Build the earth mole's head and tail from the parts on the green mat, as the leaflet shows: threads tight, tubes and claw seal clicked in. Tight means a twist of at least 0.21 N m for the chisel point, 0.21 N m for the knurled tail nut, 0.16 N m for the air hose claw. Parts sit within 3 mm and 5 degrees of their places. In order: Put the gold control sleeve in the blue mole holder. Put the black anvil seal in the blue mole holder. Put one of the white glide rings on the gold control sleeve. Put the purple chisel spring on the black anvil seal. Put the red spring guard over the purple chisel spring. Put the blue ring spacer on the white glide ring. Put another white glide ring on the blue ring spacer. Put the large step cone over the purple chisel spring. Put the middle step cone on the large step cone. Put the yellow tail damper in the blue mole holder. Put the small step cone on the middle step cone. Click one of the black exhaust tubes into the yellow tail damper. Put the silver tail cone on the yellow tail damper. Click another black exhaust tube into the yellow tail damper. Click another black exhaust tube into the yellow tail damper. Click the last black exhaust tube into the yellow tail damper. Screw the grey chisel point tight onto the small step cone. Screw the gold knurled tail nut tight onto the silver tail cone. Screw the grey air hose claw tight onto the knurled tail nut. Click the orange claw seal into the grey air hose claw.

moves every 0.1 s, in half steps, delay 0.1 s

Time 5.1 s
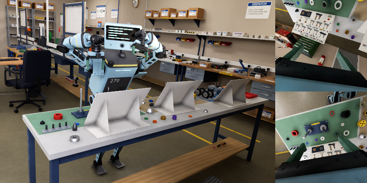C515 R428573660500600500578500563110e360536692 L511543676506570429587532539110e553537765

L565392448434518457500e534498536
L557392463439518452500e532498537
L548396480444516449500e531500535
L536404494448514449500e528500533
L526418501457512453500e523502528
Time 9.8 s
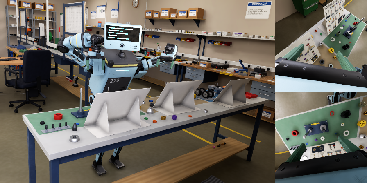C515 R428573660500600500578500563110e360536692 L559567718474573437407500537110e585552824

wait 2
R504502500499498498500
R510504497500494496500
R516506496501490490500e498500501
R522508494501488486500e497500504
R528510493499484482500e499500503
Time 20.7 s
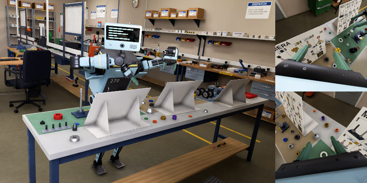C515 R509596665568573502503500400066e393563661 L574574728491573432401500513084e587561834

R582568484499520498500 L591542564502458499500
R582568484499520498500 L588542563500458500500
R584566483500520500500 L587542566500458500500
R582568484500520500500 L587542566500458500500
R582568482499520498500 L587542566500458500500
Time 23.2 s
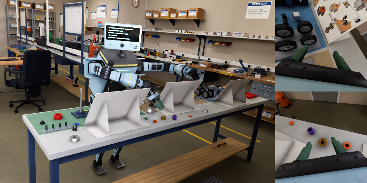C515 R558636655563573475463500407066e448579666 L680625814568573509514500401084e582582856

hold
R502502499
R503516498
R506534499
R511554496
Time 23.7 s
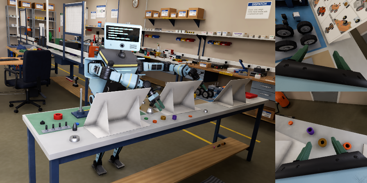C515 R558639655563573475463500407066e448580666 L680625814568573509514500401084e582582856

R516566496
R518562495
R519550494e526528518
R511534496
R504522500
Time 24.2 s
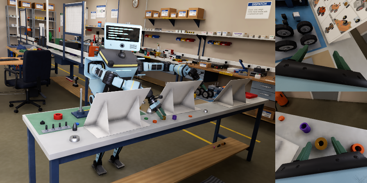C515 R563654653563573475463500407066e454589670 L680625814568573509514500401084e582582856

R499510498
hold
hold
R500498500
R500492500
R502490499500500500460
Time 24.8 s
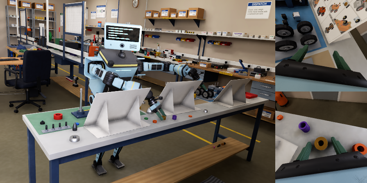C515 R563655653563573474463500407066e455590671 L680625814568573509514500401084e582582856

R500494500500500500460
R500498500500500500460
R500500500500500500460
R500500500500500500490
R500500500500500500490
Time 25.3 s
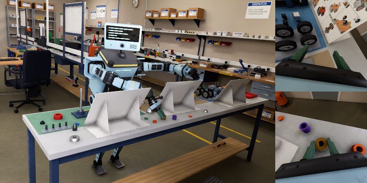C515 R563654653563573475463500407039e455590670 L680625814568573509514500401084e582582856

R497488499500502500490
R495466498
R483440494500504500500
R466420489500508500500
R453408485500512500500e454438475
R443408484502512499500e445436476
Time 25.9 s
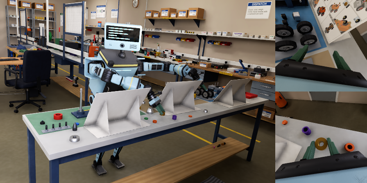C515 R559642652562573472459500409039e450583667 L680625814568573509514500401084e582582856

R437412482502514499500e440440479
R433414478500516500500
R428420478500518500500
R425420476500518500500
R423422477501518502500
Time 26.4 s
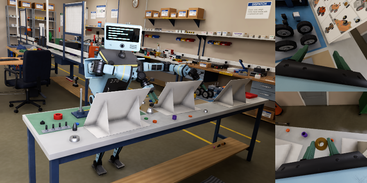C515 R542618647558573464447500415039e433568662 L680625814568573509514500401084e582583856

R423424477501520502500e436452499
R420426476500520500500
R415428474500520500500 L500500500
R411438472501522502500
R408442471500522500500
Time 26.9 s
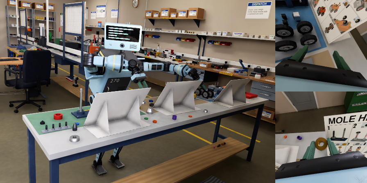C515 R517597640550573453431500427039e411556661 L680625814568573509514500401084e582582856

R415456474500520500500e435486507
R431472479500516500500e449488508
R456488488500512500500
R481496495
hold
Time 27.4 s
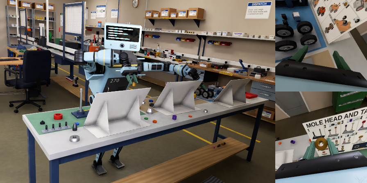C515 R500588634543573446422501438039e400554663 L680625814568573509514500401084e582582856

R500498500
hold
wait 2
B498498500
B495494500
B492489500
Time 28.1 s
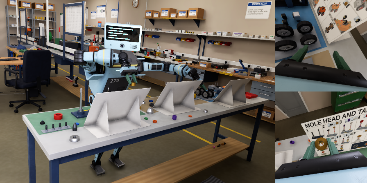C515 R499588634542573446421500439039e399554663 L680626814568573509514500401084e582582856

B490485500
B487481500
B484477500
B481474500
B479471501
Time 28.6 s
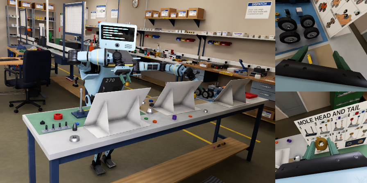C515 R485588633542573446421500439039e385554662 L666625813568573509514500401084e568582855

B477469501
B476467500
B474465500
B473463500
B473463500
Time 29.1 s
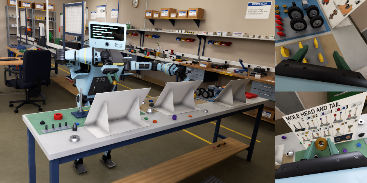C515 R462588633542573446421500439039e362554661 L642625813568573510514500401084e544582855

B473463500
B474463501
L500500500 B475464501
B475465500
B475467500
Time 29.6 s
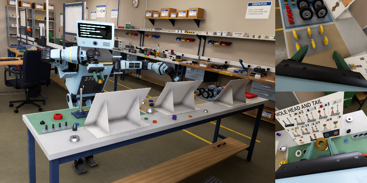C515 R440588632542573446421500438039e342554660 L620625812568573510514500401084e524582854

B477470500
B480472500
B482475500
B485479501
B487482501
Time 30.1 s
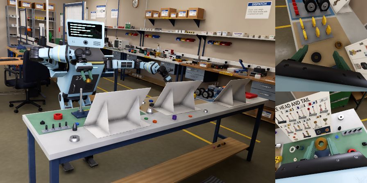C515 R420588631543573446421501438039e322554659 L600625812568573510514500401084e504582853

B490486500
B493490500
hold
hold
hold
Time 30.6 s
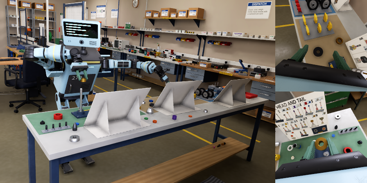C515 R413588631543573446421501438039e314554659 L593625812568573510514500401084e496582853

hold
hold
hold
hold
hold
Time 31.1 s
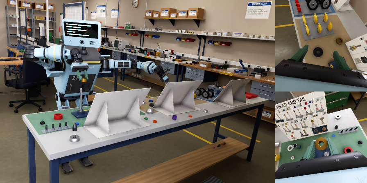C515 R414588631543573446421500438039e314554659 L594625812568573510514500401084e496582853

hold
hold
R489510513 L499524498
R474524528 L498550497
R461536545 L498560497
R452544554 L498552497
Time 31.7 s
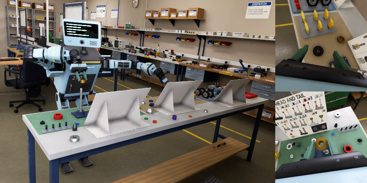C515 R410592635543573446421500438039e311555659 L594632811568573510514500401084e496583853

R457540547501500502500 L498532497
R470528533e477504504
R485516518
hold
hold
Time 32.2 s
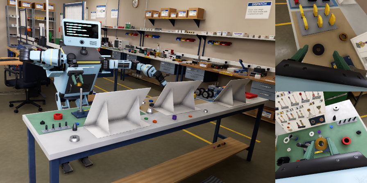C515 R402600644542573446421500438039e303558659 L593638811568573510514500401084e497584852

hold
R515500485 L506516503
R529502470 L513534507
R532508466 L520552507
R526514472 L525560507
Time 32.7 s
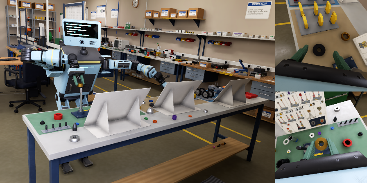C515 R406600640542573447421500438039e306558659 L595643812568573510514500401084e497585850

R515522485 L525556507
R503528496 L522546506
R498546501e500514496 L514532504
R500564500e503522494 L505520502
R501576502e504530491 L500512500
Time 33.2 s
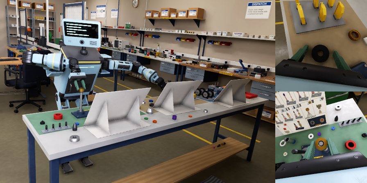C515 R409610637542573446421500438039e309561657 L600655813568573510514500401084e500588843

R501582502e509536491
R501582502e509538491
R501582502e511540491
R503574501e511534491
R503564501e509528495
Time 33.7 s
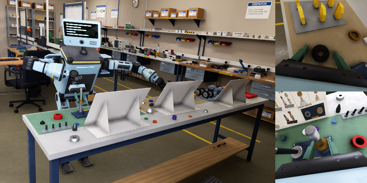C515 R409632637542573446421500438039e312571655 L600655813568573510514501401084e500588842

R501548502e510522497
R500532500 Le503496496
R501514502
R501506502
hold
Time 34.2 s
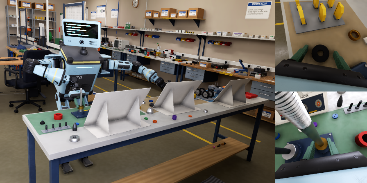C515 R409641637542573446421500438039e314576654 L600655813568573510514501401084e501588842

hold
L500504500
R501506502501500502516 L500498500498500501465
hold
R500506500
L498498501498500501500
L498498501
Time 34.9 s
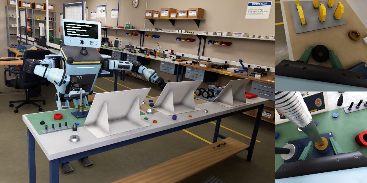C515 R409642637542573446421499438055e314576654 L600655813568573510514500401055e500587843

hold
R499496503 L499496498
R489478513 L492480493500502500494
R482458529500498500500 L480464484500508500500
R480446550500486500500 L451464466500520500500
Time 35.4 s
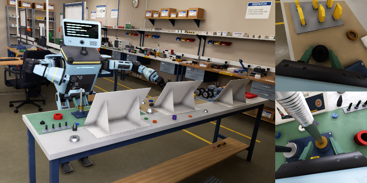C515 R407638639542573446421500438055e313576654 L599652812568573509513500401054e500587844

R488444569500472500516 L427472447500530500500
R501452580500458500500e467474511 L415476438500534500500
R514460586500448500500e474474510 L413480434501536502500
R519464588500444500500e480478509 L412480433501536502500
R519466588500444500500 L409480432498536501500
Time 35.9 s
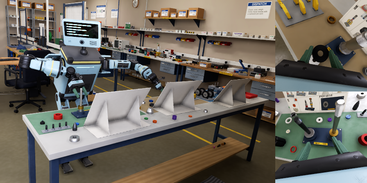C515 R407625660558573464448500415071e304569656 L578644797567573489484501401053e493585858

R518464589500442500500 L409480432498538501500
R516466590500442500500 L408482435501538502500
R515466588502444499500e506472506 L408480435501536502500
R515466588503444501500 L408480435498536501500
R515466588500444500500 L409480432498536501500
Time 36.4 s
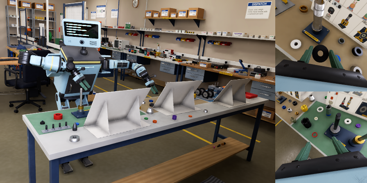C515 R411616684568573499499500400071e302563658 L553637779560573467452500412053e488585865

R513466589500444500500 L407480433500536500500
R512466587500444500500 L409480432501536502500
R510466588500442500500 L410480429501536502500
R509466589500442500500 L411480426500534500500
R508468583500446500500 L415480426500532500500
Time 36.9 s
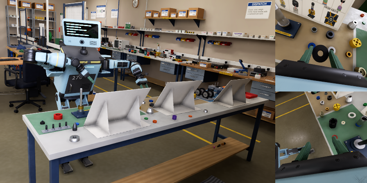C515 R415605711557573537555500416071e314559657 L525631758544573448424501436053e491584862

R507472570500454500500 L416482423500532500500
R503480551502466499500e541500500 L418484422500530500500e534488446
R501490527502482499500e524498502 L420482419498528501500
L422478418498528501500
R500500500 L420484419501528502500
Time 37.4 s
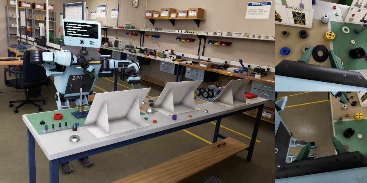C515 R416601722546573551575500433071e323559657 L505627738529573438410500457053e497582850

L422484418500528500500
R500500500 L422484418500526500500
L423482419500526500500e518476410
L421482420500528500500e511474409
L424482421500528500500e505480408
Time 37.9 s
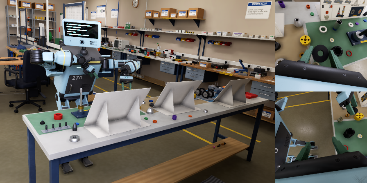C515 R416601722546573551575500433071e323559657 L484622716513573433402500482053e504577826

L421482420498526501500e500484406
L421482420498526501500e496484406
L422482422500528500500e489486407
L422482422500528500500e482486407
L421482420497528499500e476486408
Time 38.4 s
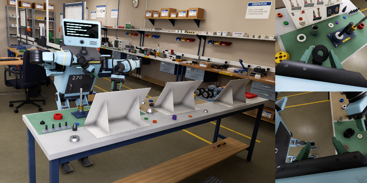C515 R416601722546573551574500433071e323559657 L460617692493574433401500510053e502571795

L422482422497526499500e470488409
Re501500502 L422484422500526500500e465492412
L425484427500526500500e460496417
L437484441498522501500e467500433
L456486458498516501500e475500455
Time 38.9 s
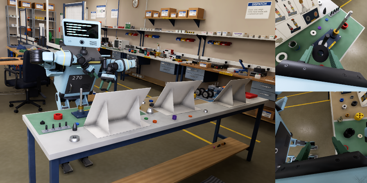C515 R415600722546573551574500433071e323558657 L440613672477573436406500534053e492569772

L478496478e485500477
hold
hold
hold
L500500500
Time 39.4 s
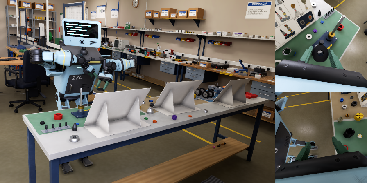C515 R416601722546573551574500433071e323558657 L437612669475573437407500537053e491569769

hold
L497500490
L490502474
L483504457
L480504447
L484508454
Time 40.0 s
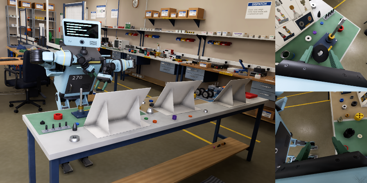C515 R416601722546573551574500433071e323558657 L434613662475573437407500537053e485571762

L491514475
L498518492
L500516500
L500512500
hold
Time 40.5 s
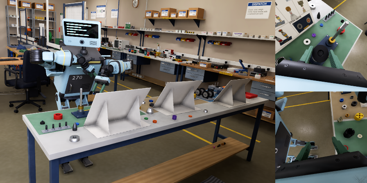C515 R416601722546573551574500433071e323558657 L433616657475573437407500537053e483573759

hold
hold
L500500500
L500510500500500500490
L500530500
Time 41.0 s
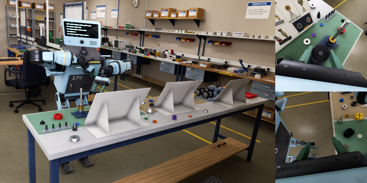C515 R416601722546573551574500433071e323558657 L433617657475573437407500537056e483574759

L500554500
L502570499
L502576499e500536496
L502576499e497532495
L502564499
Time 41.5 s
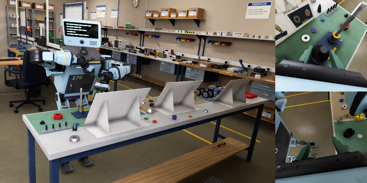C515 R416601722546573551574500433071e323558657 L433632657474573437407499537056e483581758

L502546499499500498500
L502530499
hold
L502504499
hold
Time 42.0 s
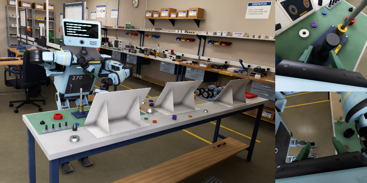C515 R415601722546573551574500433071e323558657 L432642657475573437407500537057e483586758

hold
L502504499500500500517
hold
hold
hold
L502488508
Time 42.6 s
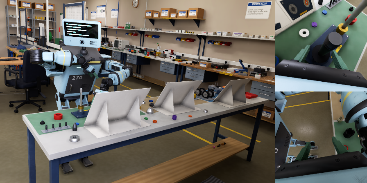C515 R416601722546573551574500433071e323558657 L433643657474573437407500537074e483586758

L507472521
L521456537500494500500
L537448550502484499500
L550452552502470499485
L560466546500458500500
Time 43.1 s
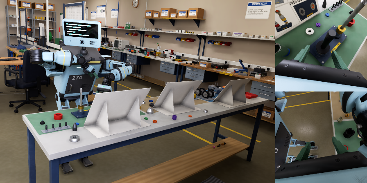C515 R416601722546573551574500433071e323558657 L439633666481573435404500529071e489581765

L567474542500450500500e525482541
L570476543500446500500e520482535
L570476543500446500500e514482529
L570474543500446500500e512484525
L568478544502446499500e510484522
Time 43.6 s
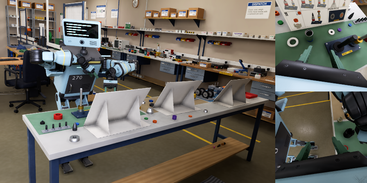C515 R416601722546573551574500433071e323559657 L459624679516573433403500476059e496575777

L569478546502446499500e507486517
L569472546500446500500e502478515
L567478550503446501500
L569472549502444499500
L567482550502446499500
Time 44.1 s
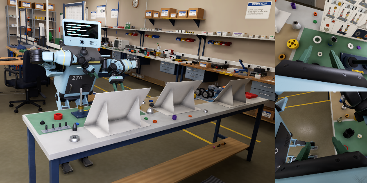C515 R416601722546573551574500433071e323559657 L478618692546573450427500432059e497571781

L566476548500446500500
L565474551500446500500
L563474552502446499500e499482507
L563476552502446499500e498482505
L561476551503446501500e499484507
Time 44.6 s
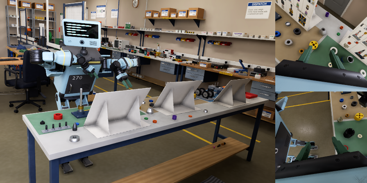C515 R416600722546573551574500433071e323558657 L494612705564573475465500406059e498568784

L562476553501446502500e497476506
L559474552500446500500e493462508
L559474552499446498500e490456506
L557474553502448499500e487454505
L556474551500448500500e485454502
